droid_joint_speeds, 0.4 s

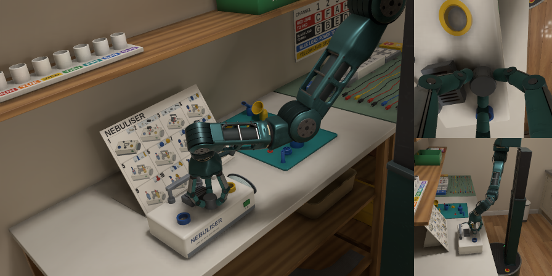R joints -76 33 70 -41 -110 -86, 258 432 106, 0 0 -100, -87 50 0, 35, tips 0 -26 153, 23 13 153, -22 13 152. Torso joints 762. Base. Camera -642 886 827, 78 -41 -47, -52 -84 -13

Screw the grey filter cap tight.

[-0.02, -0.17, 0.30, -0.01, 0.36, -0.64, 0.72, 0.000, -0.008, 0.001, 0.006, 0.003, 0.000, -0.006, 0.005, 0.001, 0.000, 0.000, 0.000, 0.000]
